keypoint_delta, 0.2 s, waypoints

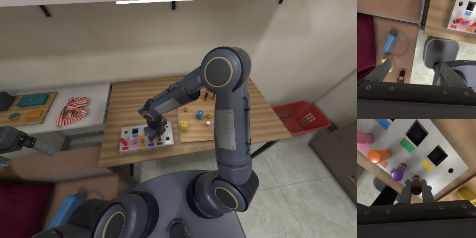R -106 631 322, -1 100 0, 55 0 84, 20. L -444 383 128, 0 100 0, 97 0 24, 110. Camera 705, 0 83 56, 100 0 0

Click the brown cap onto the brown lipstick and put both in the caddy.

R500500500493499489507499510 L500500500500500500500500500
